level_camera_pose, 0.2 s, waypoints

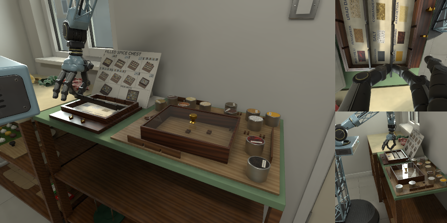R -438 288 895, -8 99 -10, -48 -13 -87, 0, tips 0 -11 175, 30 95 176, 0 10 177, -30 94 177. Base. Camera 381, 0 40 92, 100 0 0
R391572474492599490452487413000t500500500i500500500m500500500r500500500 B500500500

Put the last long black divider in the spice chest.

R391573473493599490452488413000t500528484i500501500m500457472r500501500
